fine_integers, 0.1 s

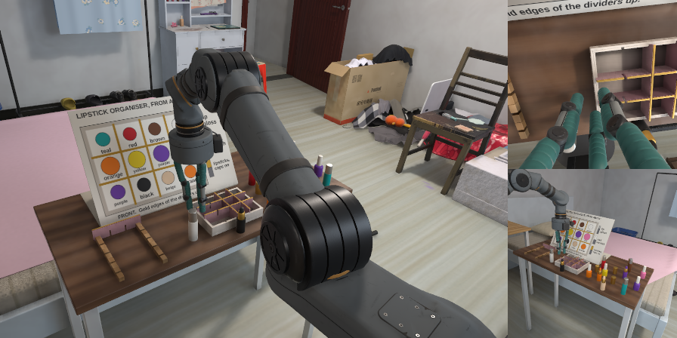R 685 -89 829, -4 -6 -100, 60 -80 2, 24. Base. Camera -8 297 1375, 68 -55 -48, -60 -80 6
68509,-8934,82854,29411,9716,-891,2420,0,0,0

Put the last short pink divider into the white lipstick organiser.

69762,-6714,82655,28523,11968,-409,2422,0,16,4
